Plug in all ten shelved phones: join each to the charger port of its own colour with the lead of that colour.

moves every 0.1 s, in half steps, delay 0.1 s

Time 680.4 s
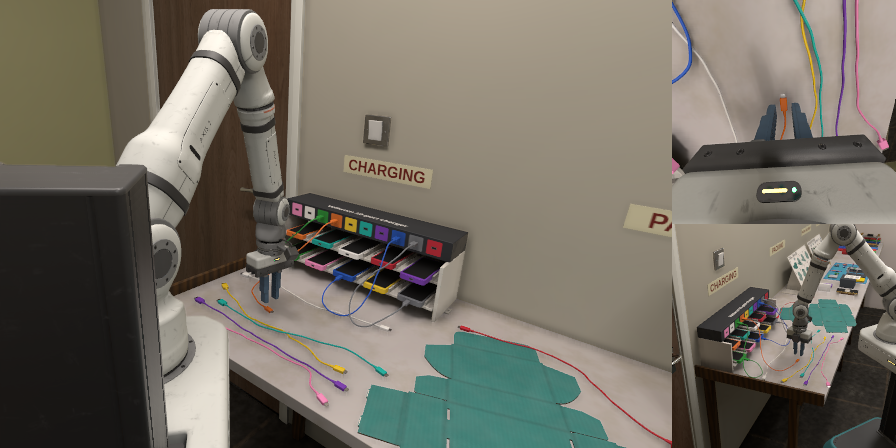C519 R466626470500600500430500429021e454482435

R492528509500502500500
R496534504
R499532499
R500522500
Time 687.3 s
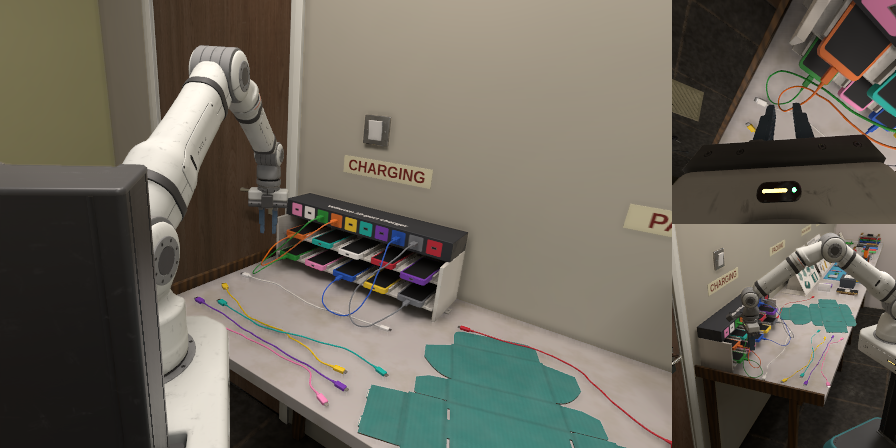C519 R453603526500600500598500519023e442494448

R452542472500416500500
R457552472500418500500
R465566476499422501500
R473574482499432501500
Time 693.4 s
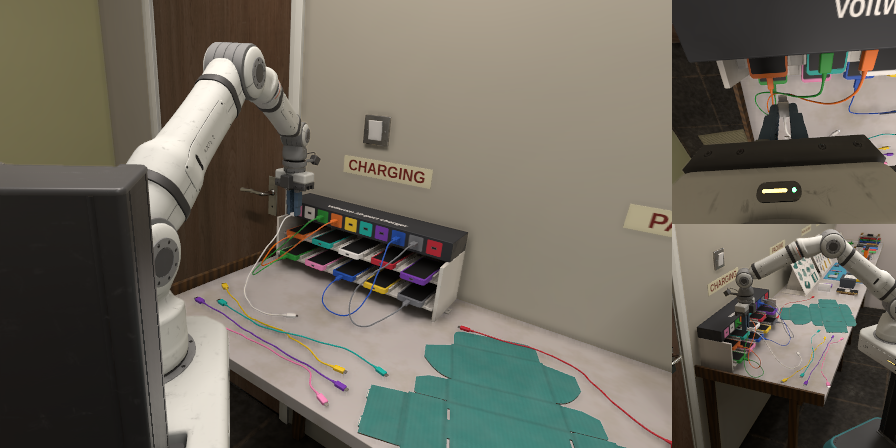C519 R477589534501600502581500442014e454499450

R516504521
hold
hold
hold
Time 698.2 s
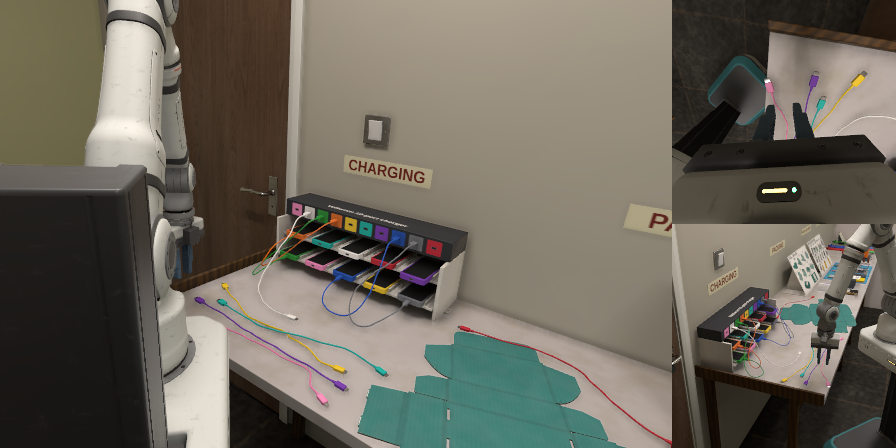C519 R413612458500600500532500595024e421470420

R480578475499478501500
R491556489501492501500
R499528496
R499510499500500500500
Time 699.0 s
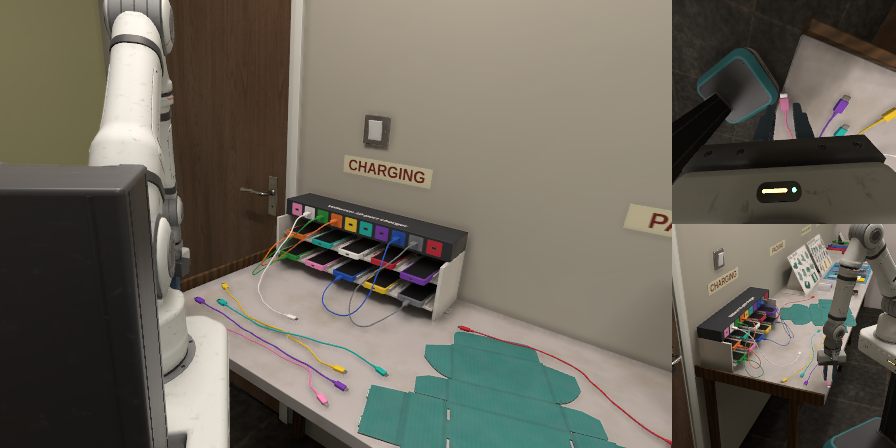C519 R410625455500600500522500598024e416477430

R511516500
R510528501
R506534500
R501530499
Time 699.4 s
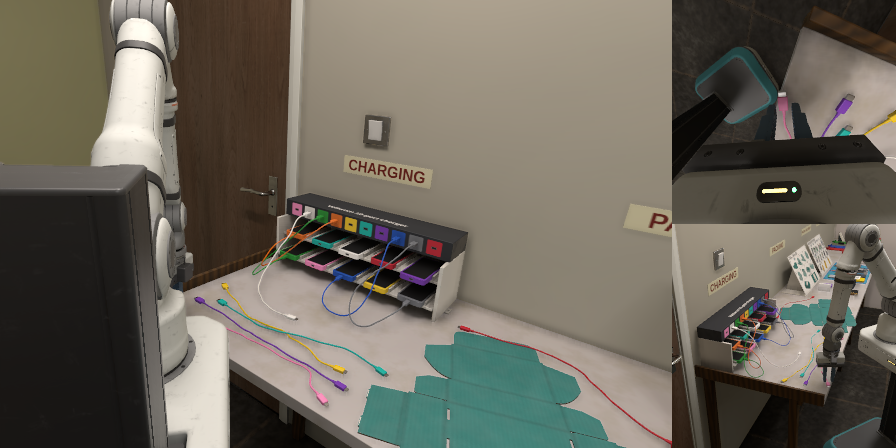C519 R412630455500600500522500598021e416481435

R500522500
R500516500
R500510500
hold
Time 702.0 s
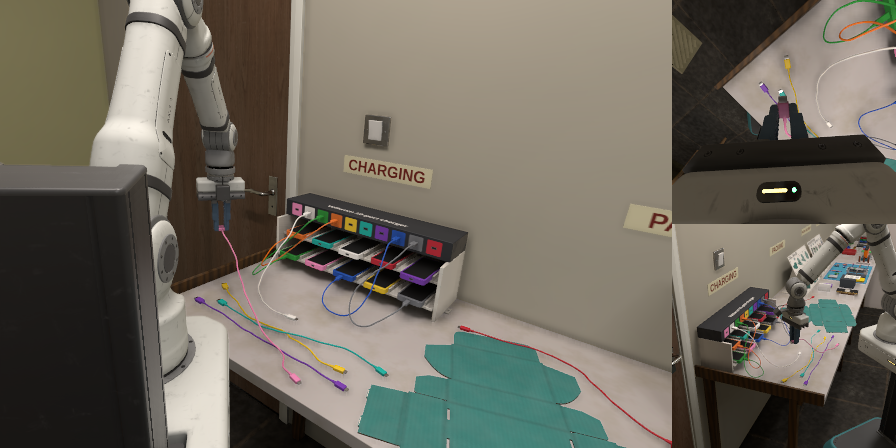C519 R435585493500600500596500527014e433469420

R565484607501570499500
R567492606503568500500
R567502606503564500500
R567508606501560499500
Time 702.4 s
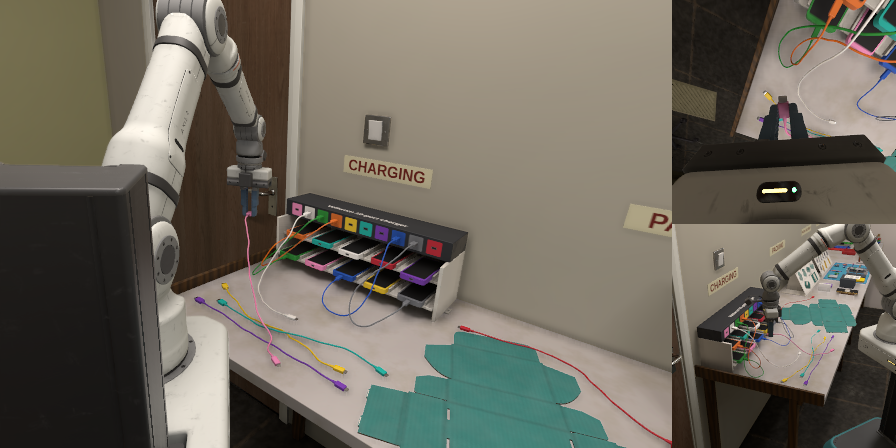C519 R449583515500600500598500478014e439480434

R568518604501554499500
R568524602501548499500
R564526592501536499500
R555524580501524499500
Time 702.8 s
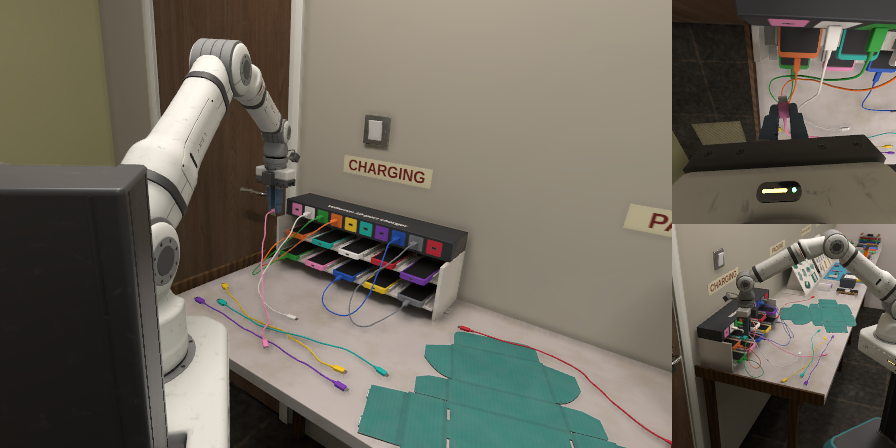C519 R463587536500600500584500446014e447497450

R541516561503512500500
R528510539
R514502520
R504500507500500500500
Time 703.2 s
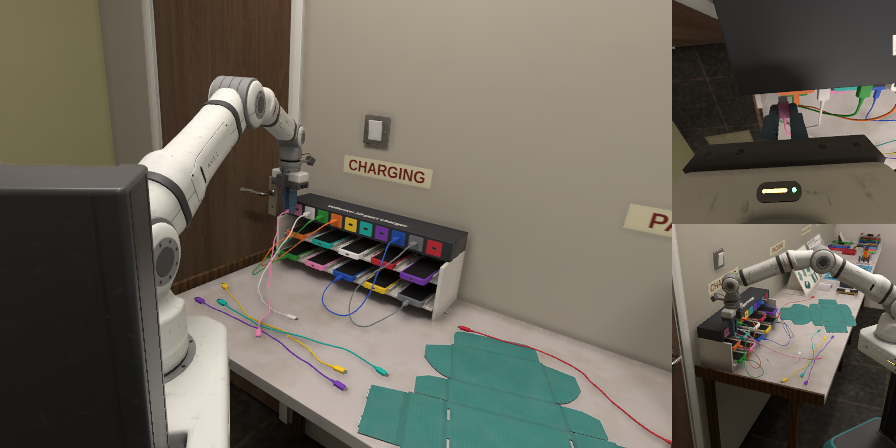C519 R470590545500600501581500442014e450509457

hold
hold
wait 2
R506500503
R510500504
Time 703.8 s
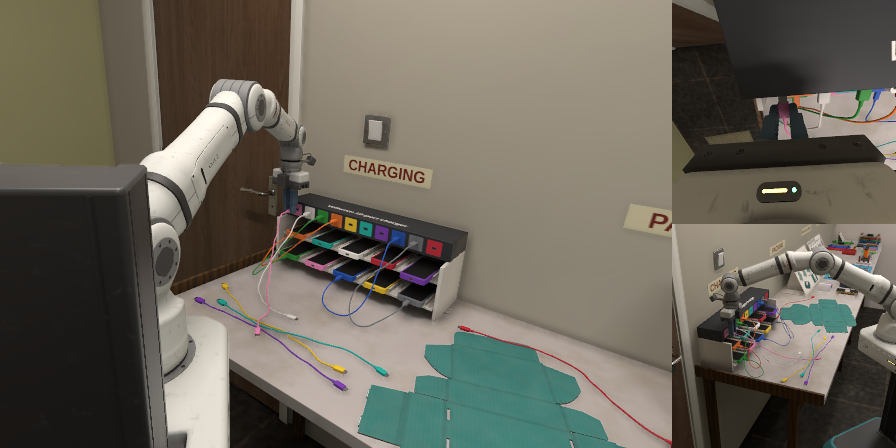C519 R470590546500600501581500442014e451510457

R511502506
R509500508
R509498511
R510500513
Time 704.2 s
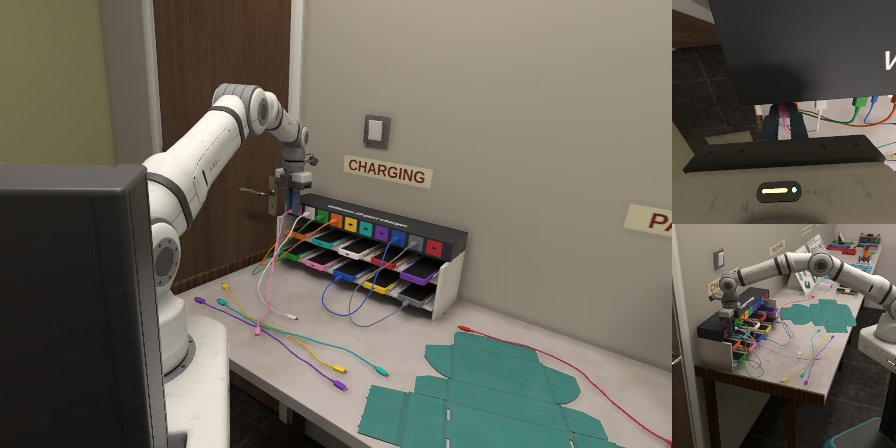C519 R472590547500600500581500442014e452513458

R510500516
R513500518
R513500518
hold
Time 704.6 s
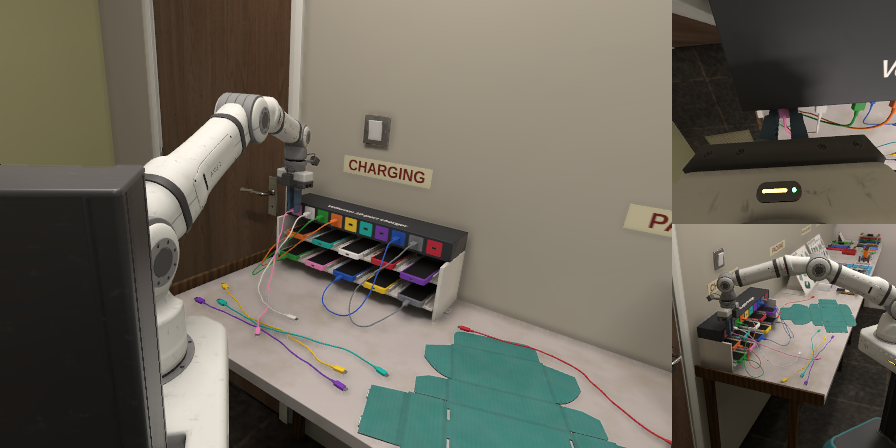C519 R473590549500600499581500442014e453517460

hold
R504500504
R500500500504500499510
R500500500503500497500
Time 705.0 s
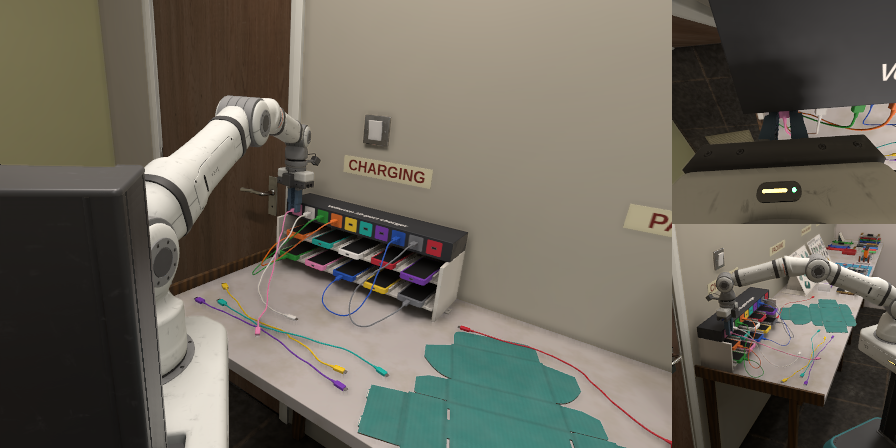C519 R473590549500600500581500442014e452515460

hold
R499498499
hold
hold
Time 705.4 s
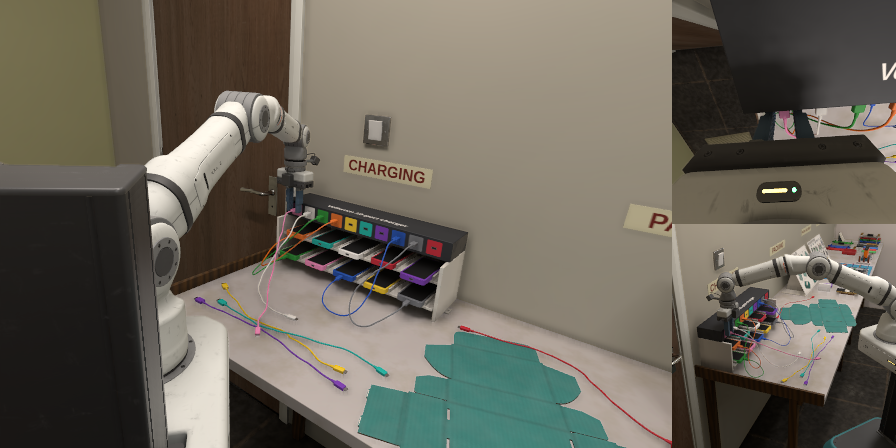C519 R473590549501600501581500442024e452514459

hold
R500484492
R497470477500504500500
R496464442500518500500
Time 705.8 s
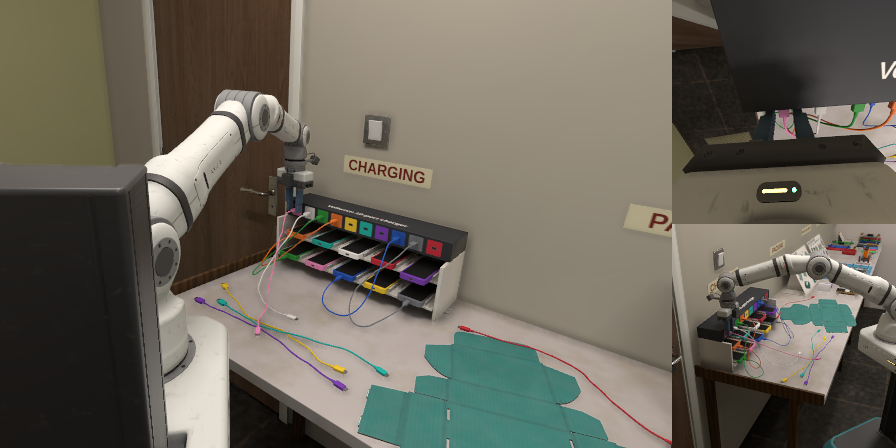C519 R472588548501600500581500442024e452511457

R493474408500536500497
R491488384500552500500
R490500371500566500500
R488512367499576501500
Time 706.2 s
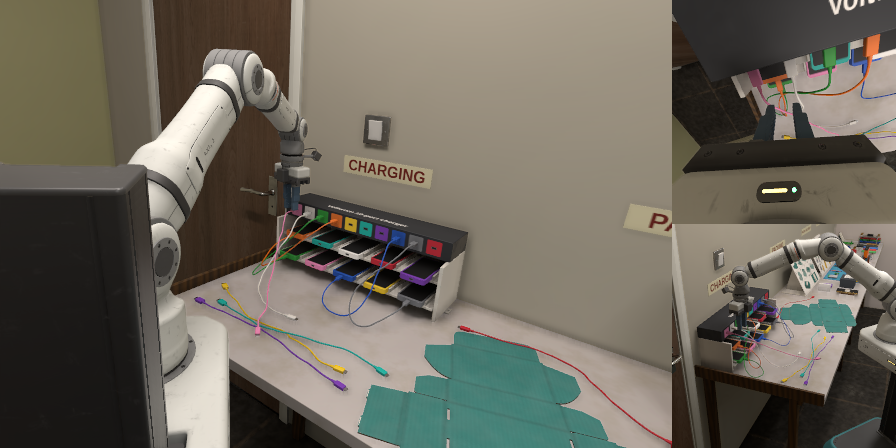C519 R471584528501600501561500421021e450488442

R488516367499582501500
R488518373499586501500
R488518378499586501500
R490522383497586500500
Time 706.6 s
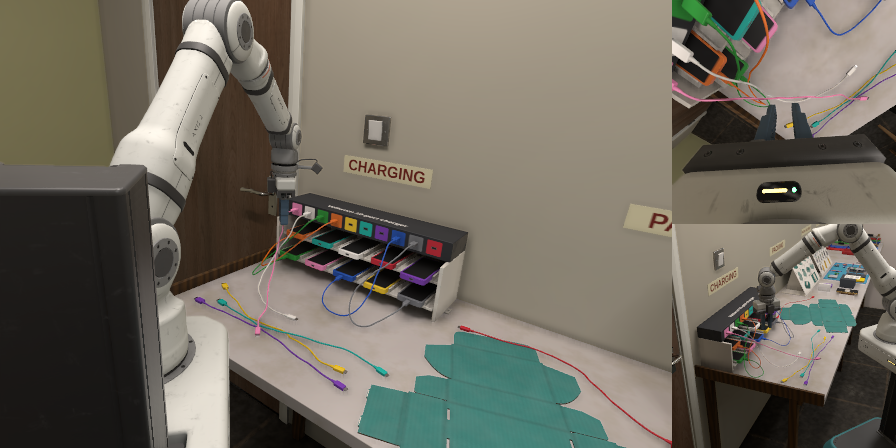C519 R468587502501600501506501400021e448474426

R491524384497588500500
R491528384500588500500
R490534385500588500500
R488544384500586500500
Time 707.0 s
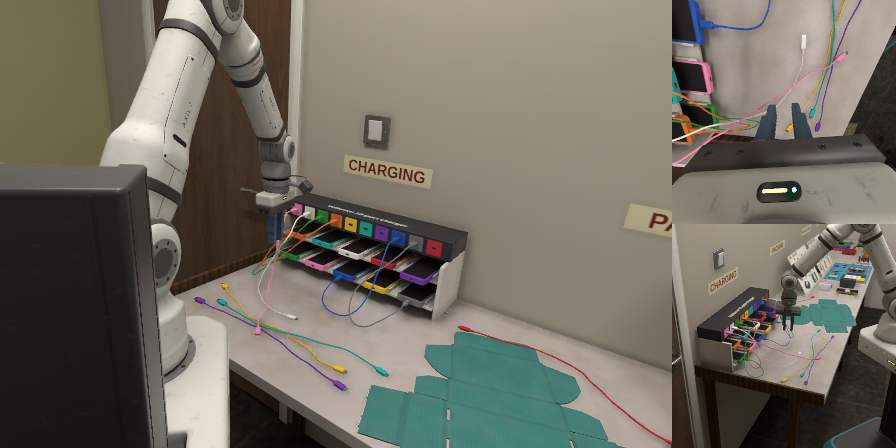C519 R466593477501600501446501416021e446467414

R490554385499584501500
R491568393499580501500
R493580402500574500500
R493592425499562499500
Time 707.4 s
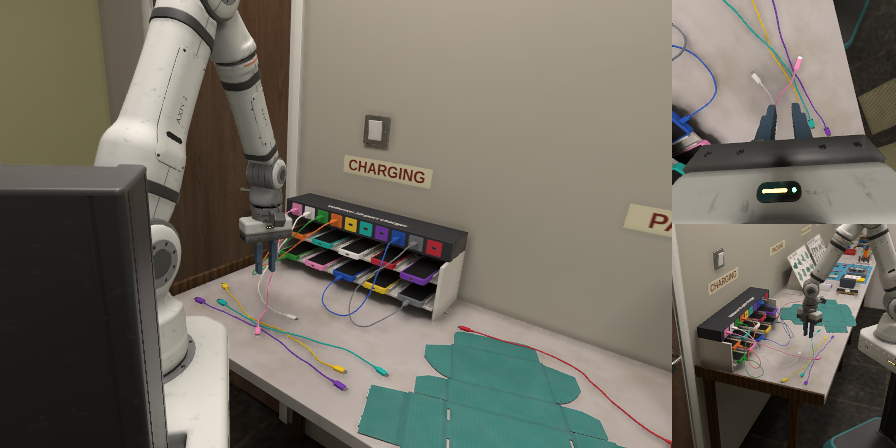C519 R464606454500600500408500461021e449467413

R496594448499548499500
R497578472500528500500
R499554487500512500500
R500526497
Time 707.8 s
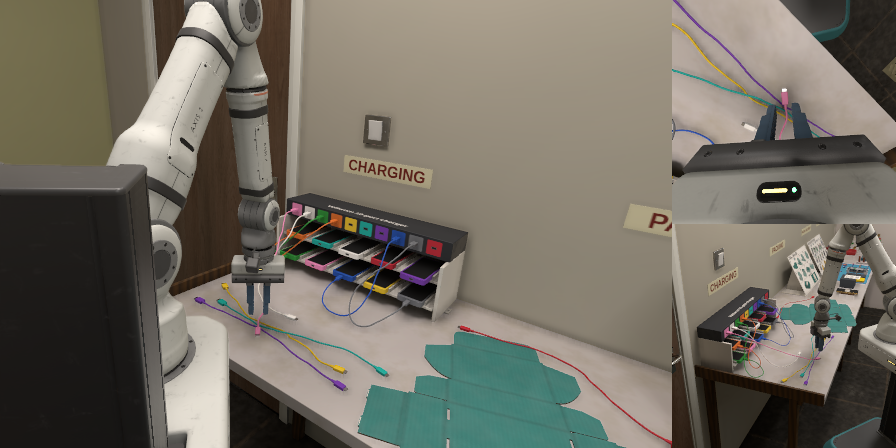C519 R464623445500600500401500490021e455475425

R500508500
hold
hold
R499508507500498500497
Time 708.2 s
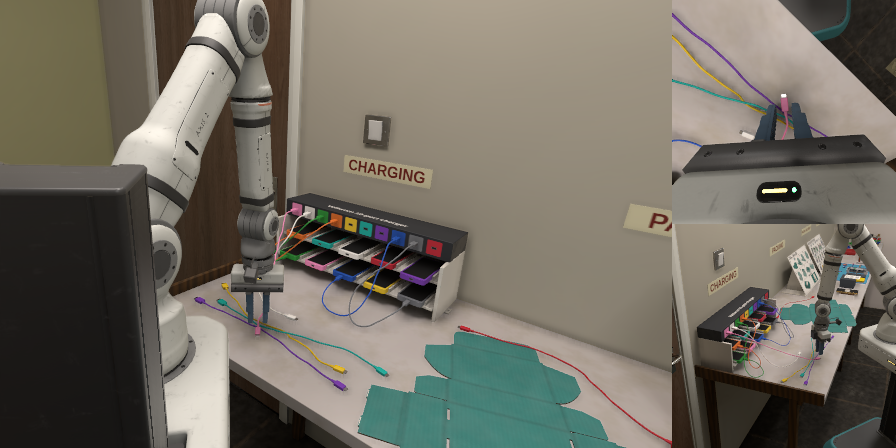C519 R463625444500600500400500490021e455476426

R496516513
R497528511500496500500
R499534504
R500532500
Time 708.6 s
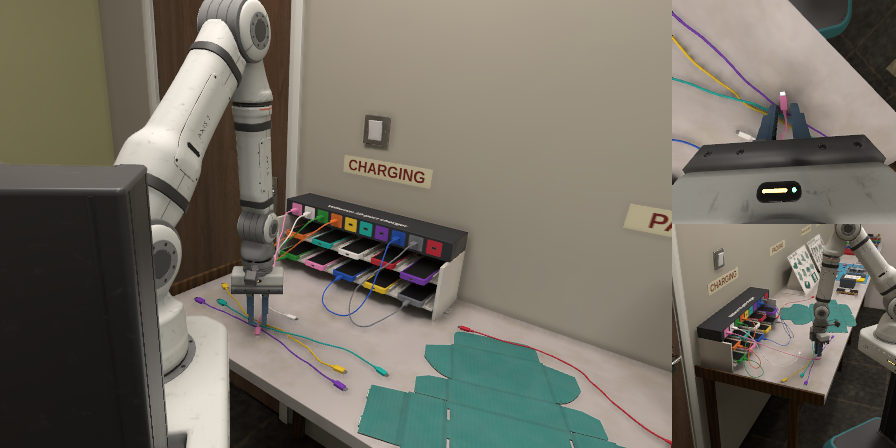C519 R463630446500600500401500488018e457481431

R500524500
R500514500
R500508500
R499508501500500500482
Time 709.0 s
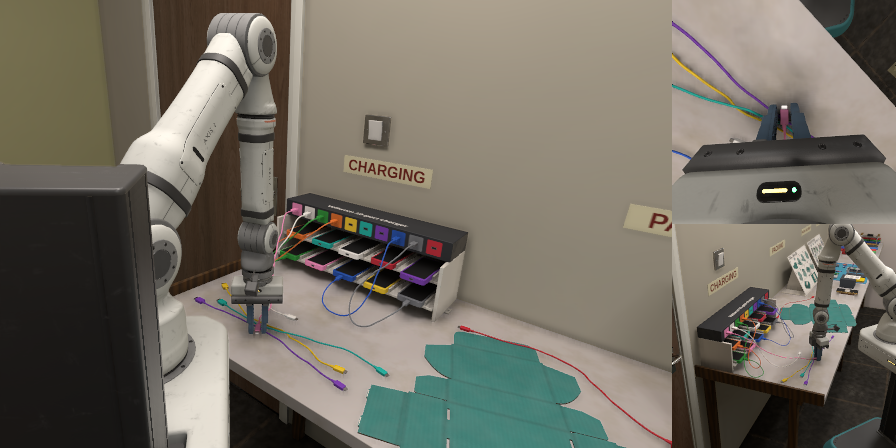C519 R463633446500600500401500488018e458483434

hold
R500508500
hold
hold
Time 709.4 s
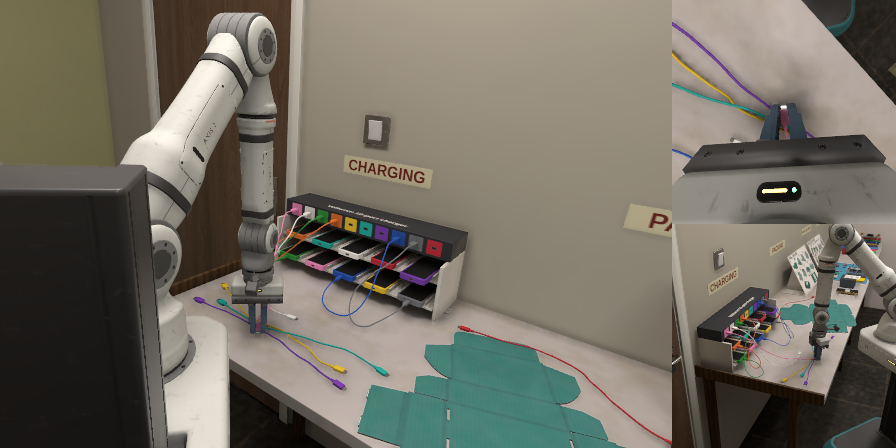C519 R463633447501600500401501488011e458483434

hold
hold
R500500500500500500500
hold
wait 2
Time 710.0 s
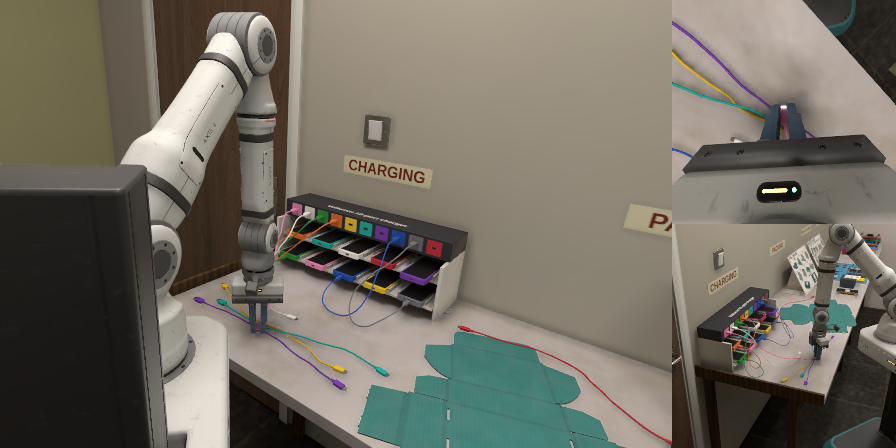C519 R463633447501600500401501488010e458483434

R500502500500500500510
R500500500500500500506
hold
hold
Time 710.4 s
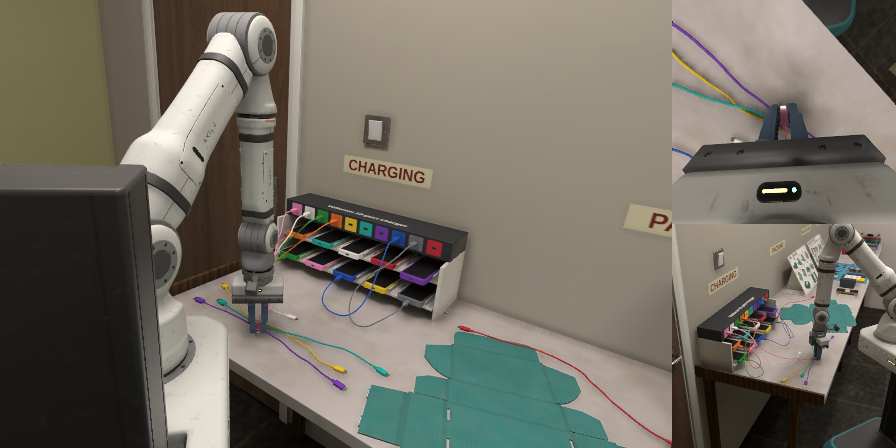C519 R463633447501600501401501488019e458483434

hold
hold
R497500500499498501500
R496500507
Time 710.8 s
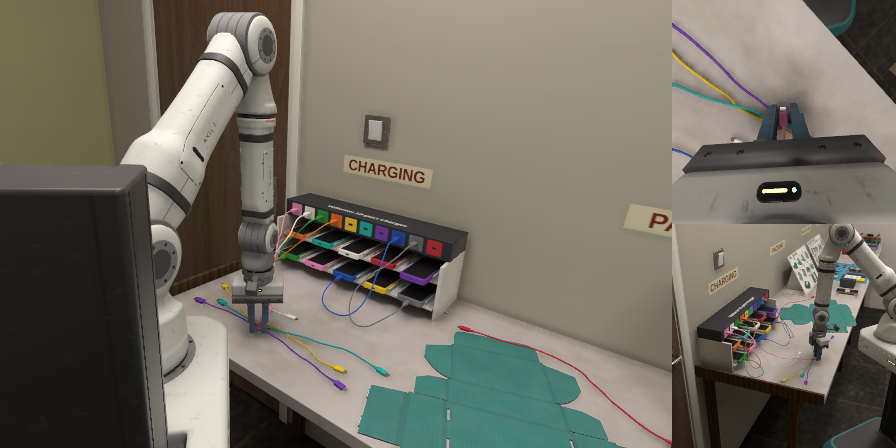C519 R463633447501600500401501488016e458483434

R496500518
R497500517
hold
R500500503
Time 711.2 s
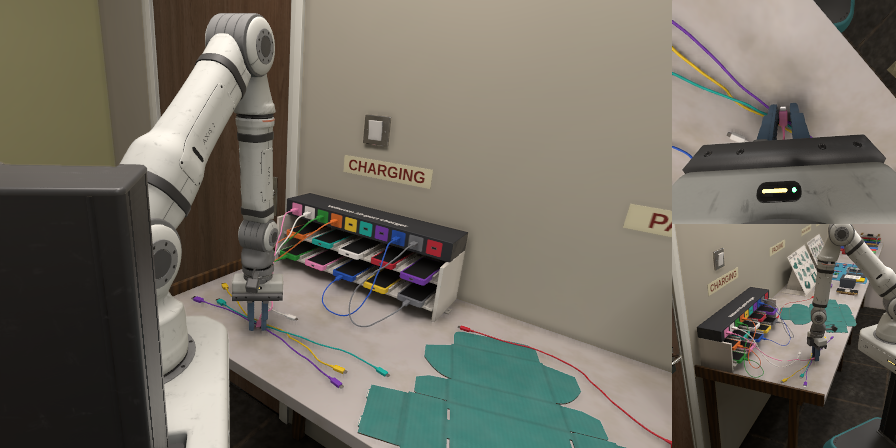C519 R463633449500600500401500487016e457483435

R500500503500500500494
hold
R500500500
hold
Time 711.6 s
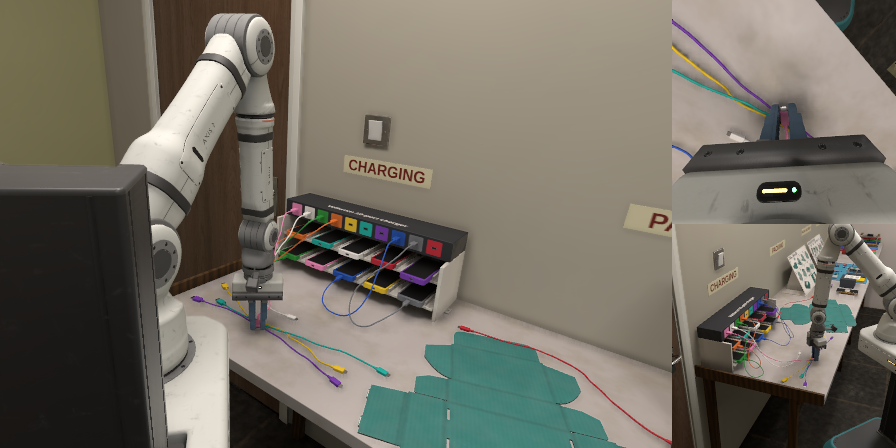C519 R463633450500600500401500487011e457483435

hold
R501502499
R501506499
R500508500
R500510500500500500494
R500512500500500500494
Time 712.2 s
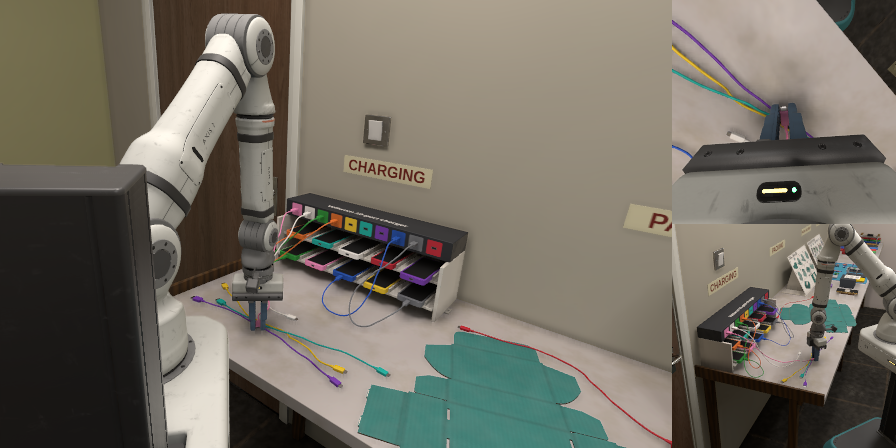C519 R463633450500600500401500487011e457484435

R500512500500500500494
hold
hold
hold
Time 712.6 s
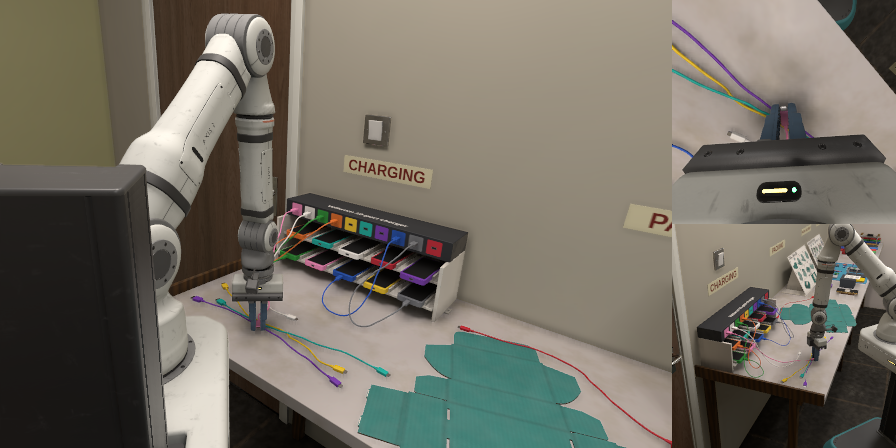C519 R463634450501600501401501487010e457484435

hold
hold
R501500501500500500500
hold
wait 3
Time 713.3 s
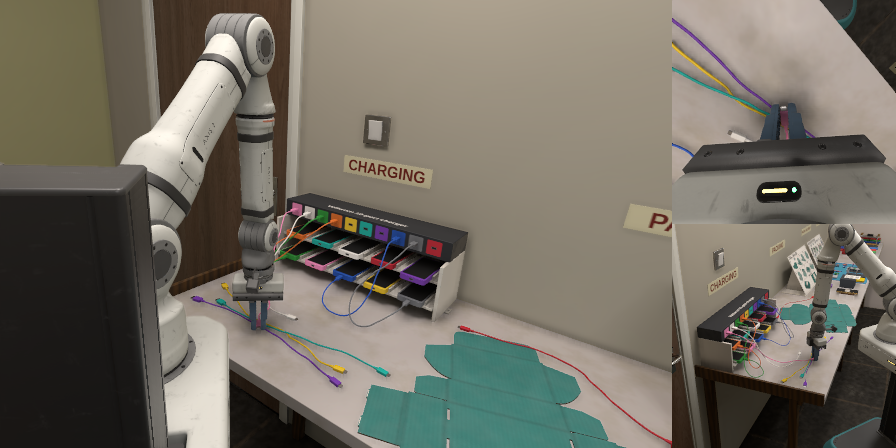C519 R463633450501600501401501487010e457483435

hold
R500500500
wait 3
R500500500500500500510
R500500500500500500506
hold
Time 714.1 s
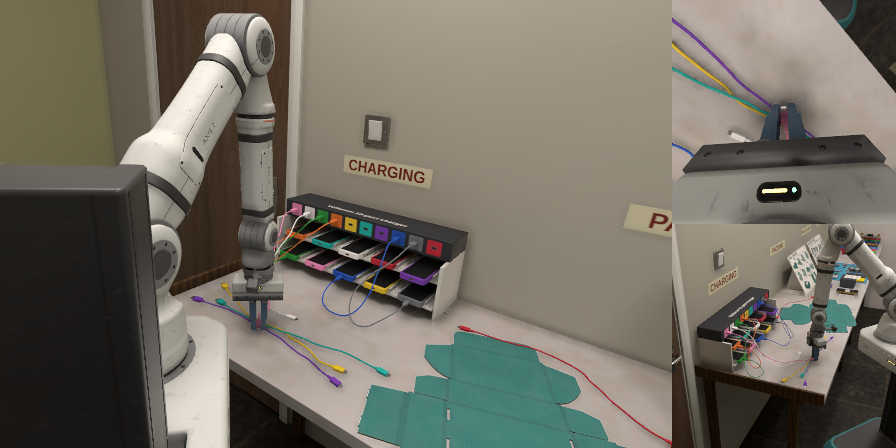C519 R463633450501600501401501487019e457483435

hold
hold
hold
hold
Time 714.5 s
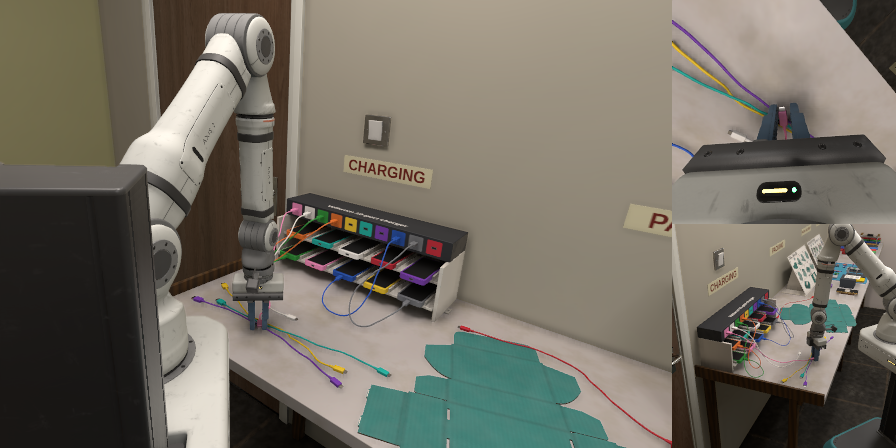C519 R463633450501600501401501487016e457483435

R499502499
R499504499499500501500
R497502508
R496500518
R496500518
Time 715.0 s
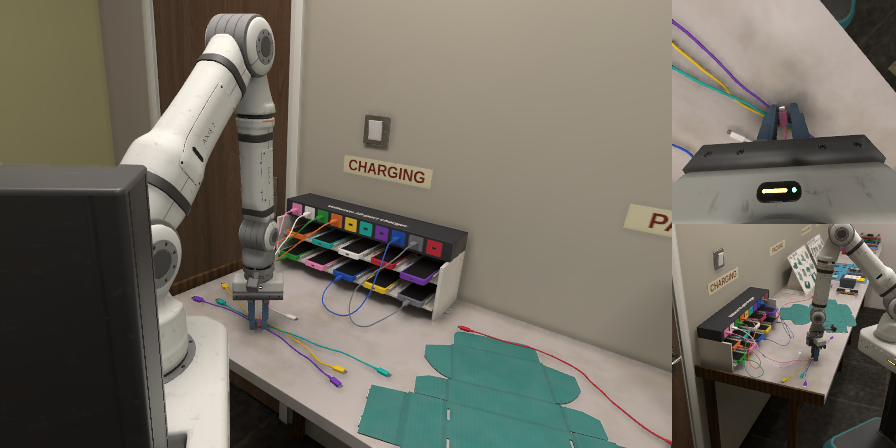C519 R463633452500600500401500487016e456484435

hold
hold
R500500500500500500494
hold
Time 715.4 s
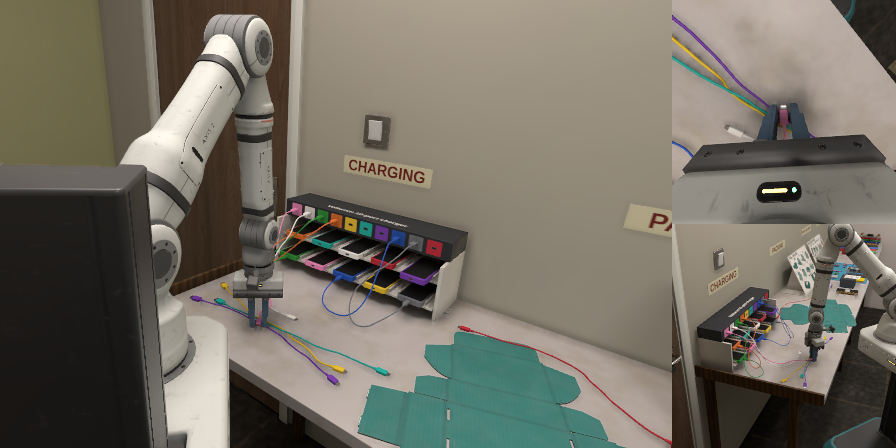C519 R462633452500600500401500487013e456484435

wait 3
R500504500
R500506500
R500508500
R500512500500500500494
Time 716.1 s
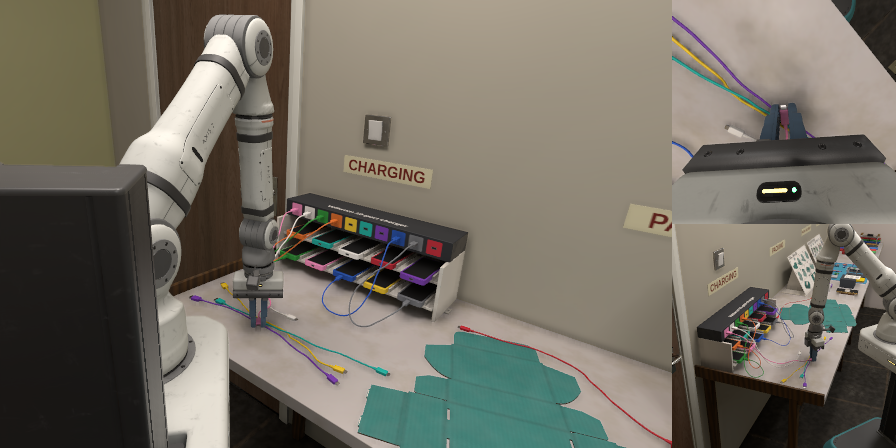C519 R462633452500600500401500487011e456484436

R500512500499500501494
R500512500499500501494
hold
R499512499
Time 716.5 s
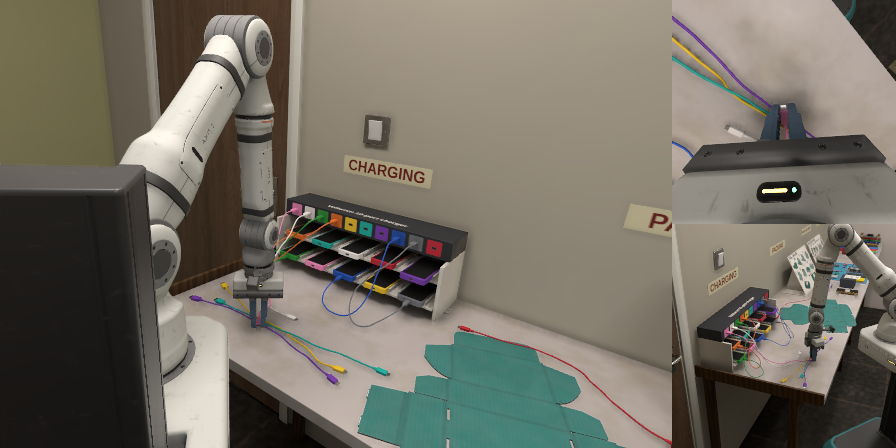C519 R462633452500600501401500487010e456484436

hold
hold
R500498503
R500484508
R507462521500492500500
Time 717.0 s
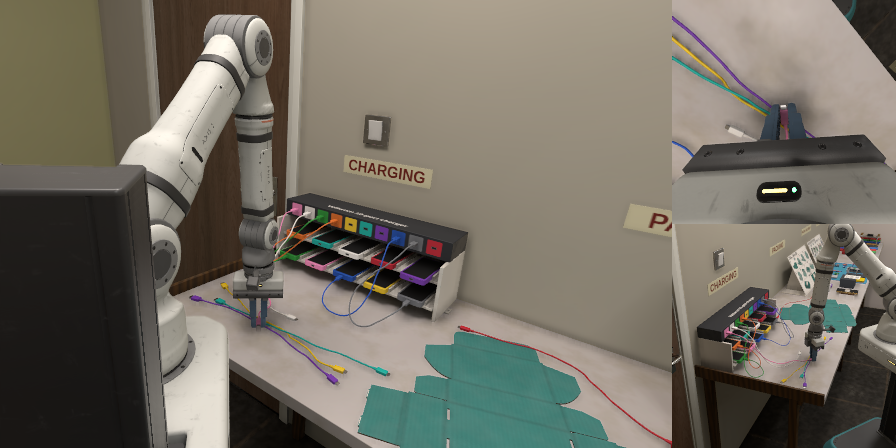C519 R462633453500600500401500487010e456483435

R517444531500482500500
R536438549500466500500
R551444568500450500500
R564462578500442500500
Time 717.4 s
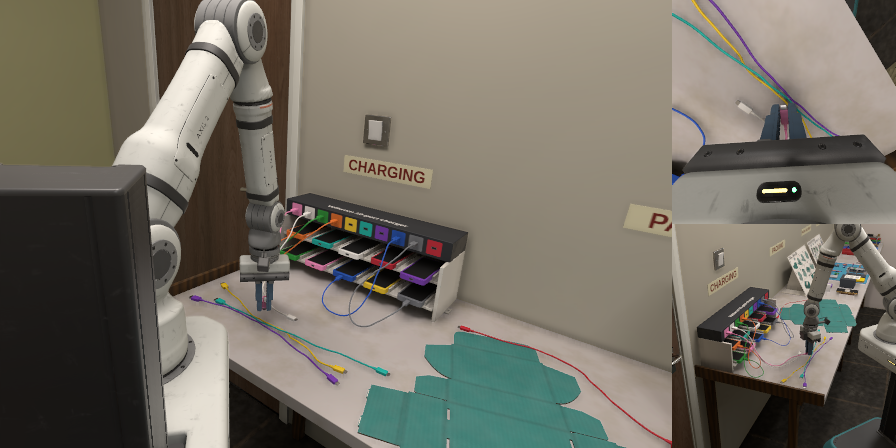C519 R467622461500600500405500470010e455477428

R565484576500442500500
R554516562500448500500
R540544545500458500500
R521562524501470499500
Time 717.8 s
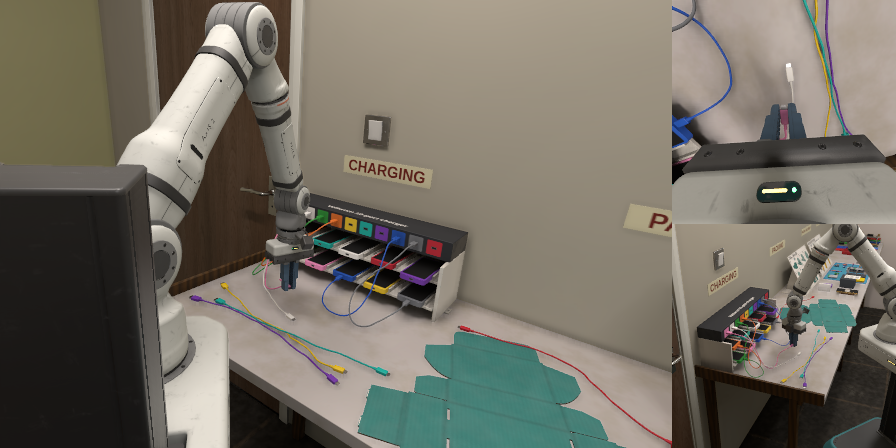C519 R479621475500600500424499436010e461484433

R510562510501482499500
R503550503501492499500
R500532500
R500516500
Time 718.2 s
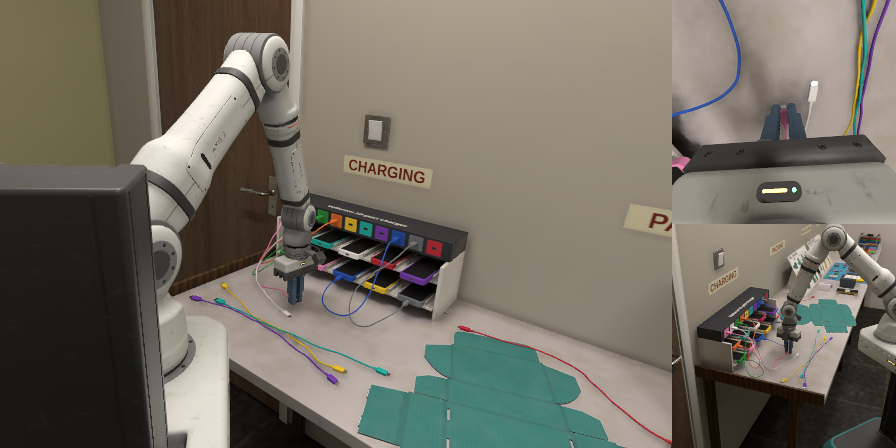C519 R482632478500600500431500427010e464491440

R501506499500500500500
R500500500
R500498500
hold
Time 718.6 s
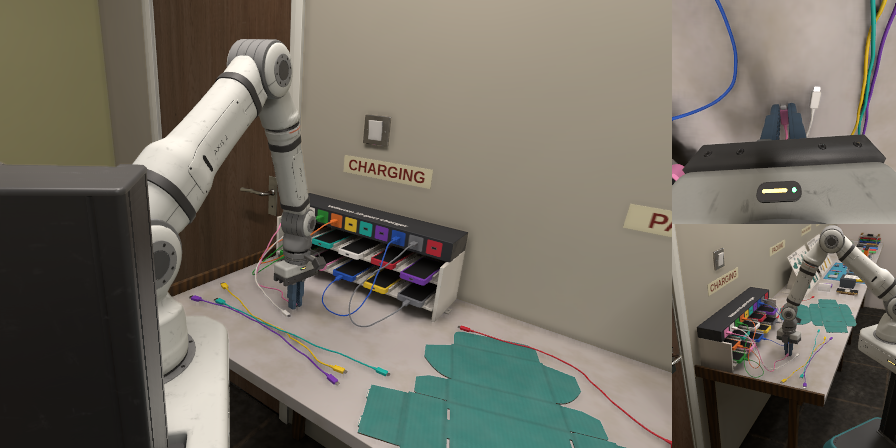C519 R482633478500600500432500427010e464492440

hold
R500500500500500500512
hold
hold
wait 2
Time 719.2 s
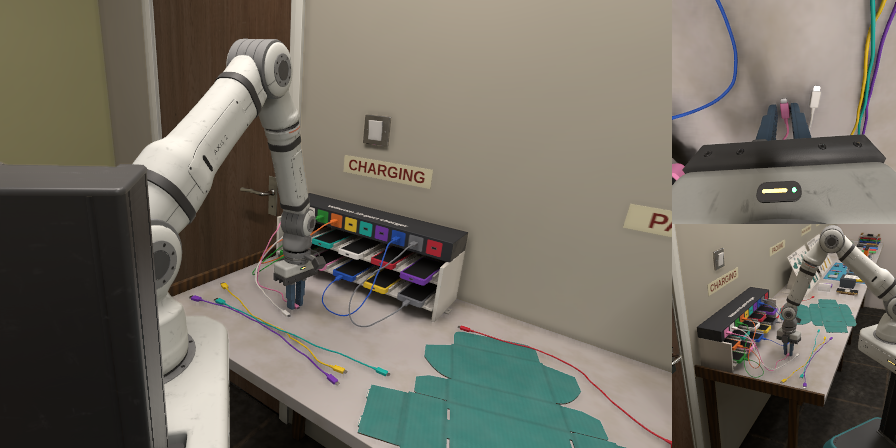C519 R482633478500600500432500427022e464492440

hold
hold
hold
hold
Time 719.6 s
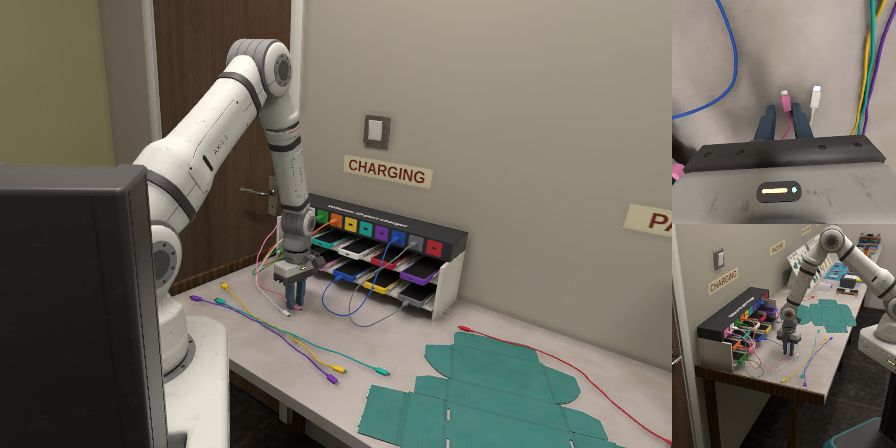C519 R482633478500600500432500427022e464492440

hold
hold
hold
R501500493500490500500
R503500489500482500500
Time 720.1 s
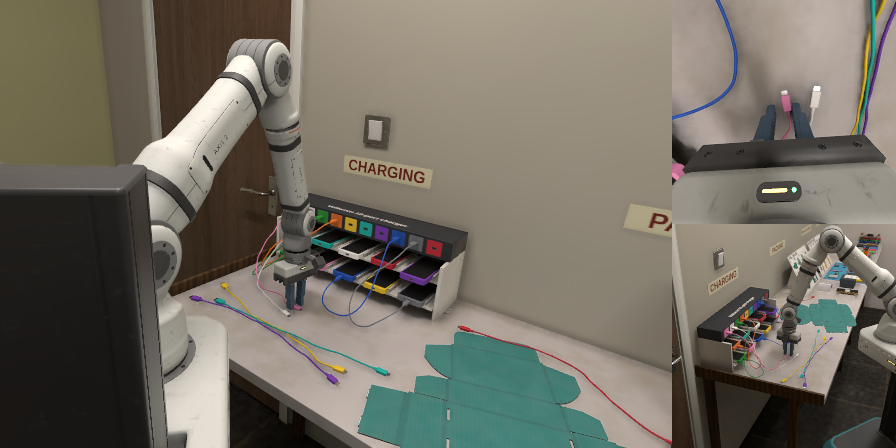C519 R482634477500600500433500425022e464492440

R506502489500486500500
R506502491
R503504494
hold
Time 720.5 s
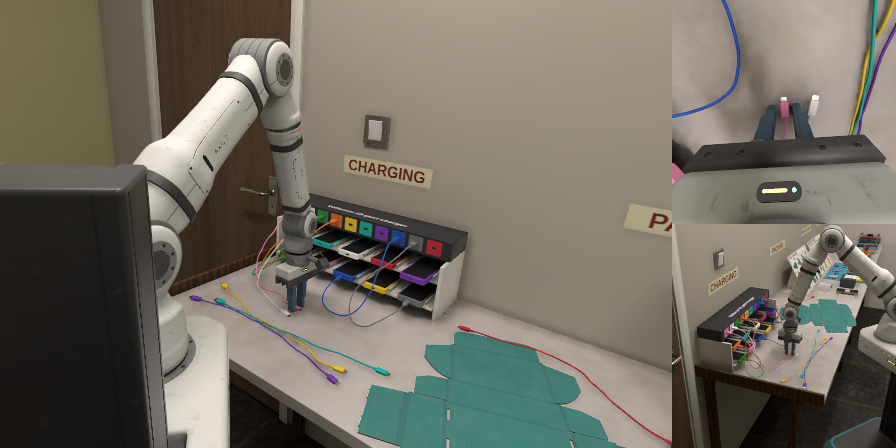C519 R483634475500600500438500422022e465492439

R500502500
R500502500500500500478
hold
hold
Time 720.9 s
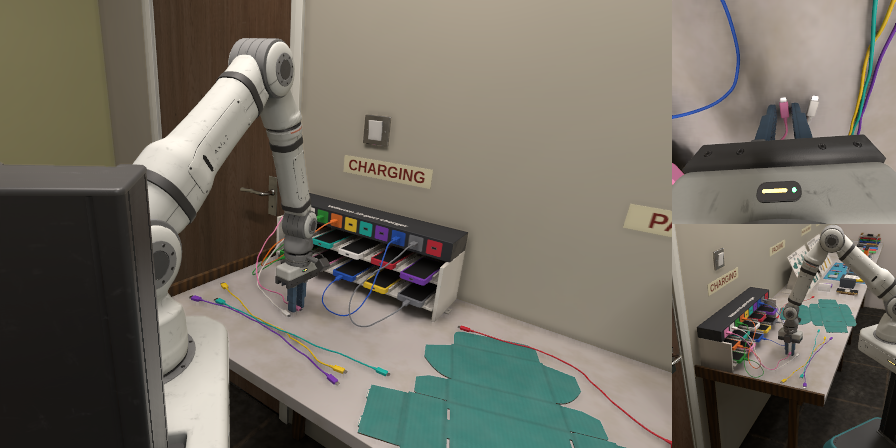C519 R483634475500600500438500421012e465492439

hold
hold
hold
R500484500
R499464501500494500500
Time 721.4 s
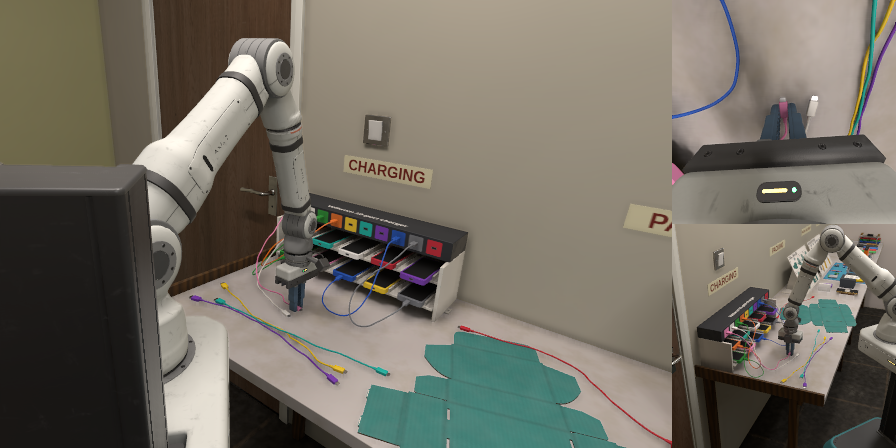C519 R483634475500600500438500421010e465491439

R490442504500468500500
R482434507500440500500
R470442510499422501500
R460460511499416501500
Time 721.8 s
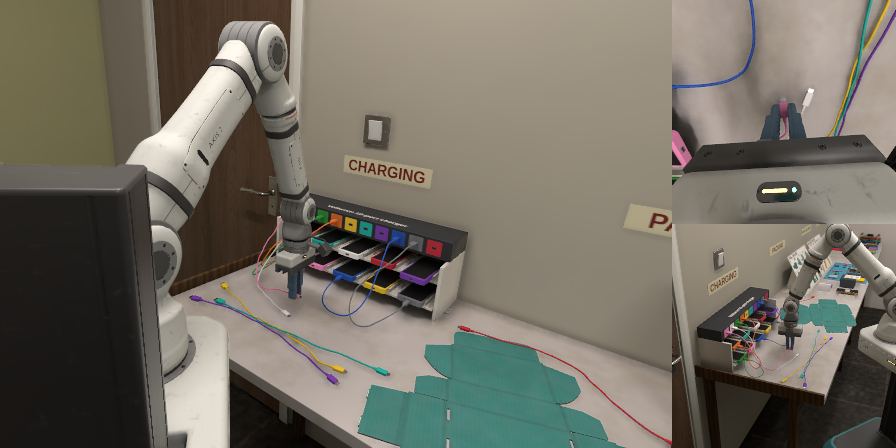C519 R480622476501600501463501407010e460483433

R456476516500416500500
R455488520500416500500
R461498528500416500500
R470508538500414500500
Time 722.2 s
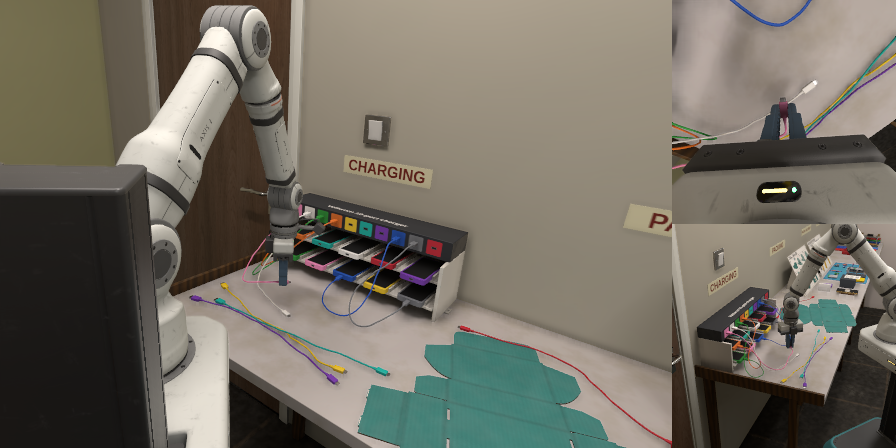C519 R471618480501600500523500403010e453481433

R492516548500414500500
R512520559500420500500
R537520576500440500500
R554518590500462500500
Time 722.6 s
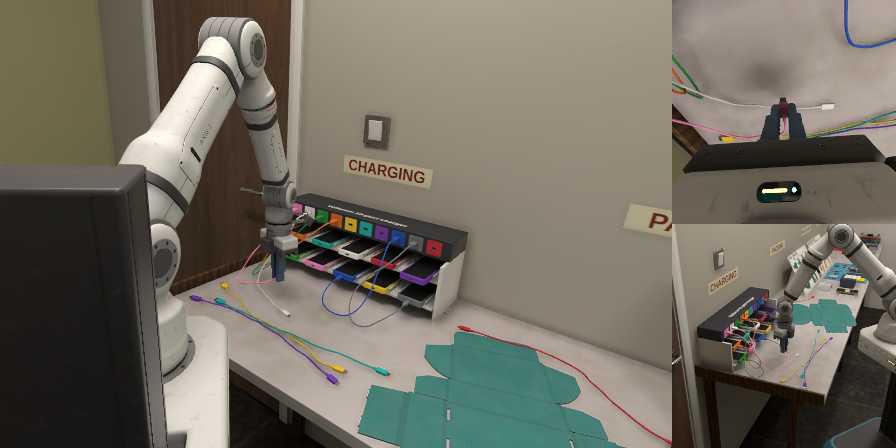C519 R470621491501600500573500432010e454488441

R564514595500482500500
R561508586
R548504565
R533502544503500500500
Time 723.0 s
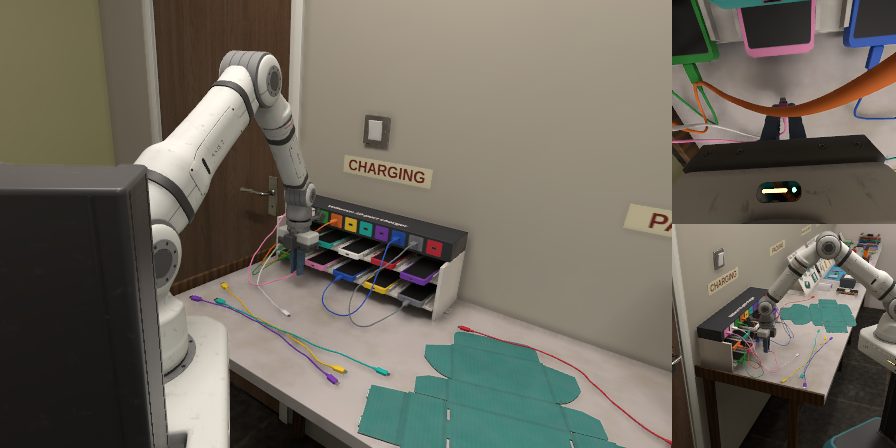C519 R483623509500600500581500441010e461500448

R517500523
R506498508
hold
hold
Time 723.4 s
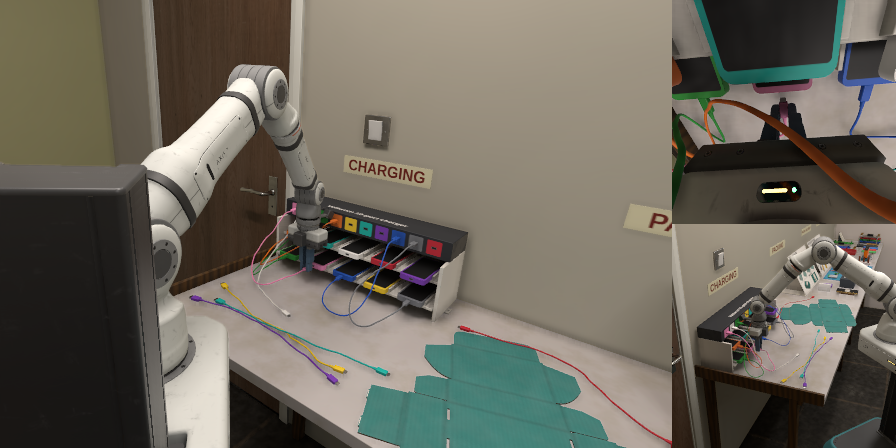C519 R486623514500600501581500441010e462502449

hold
R506500503
R509500506
R509500508
